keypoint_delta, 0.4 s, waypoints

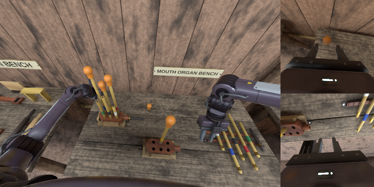R 320 553 186, -2 93 -37, 100 0 -7, 33. L -312 644 548, 1 81 59, 100 -1 0, 60. Base. Camera 732, 0 76 65, 100 0 0

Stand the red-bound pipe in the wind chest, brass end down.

R500500499 L502554546492501502492498498 B500500500
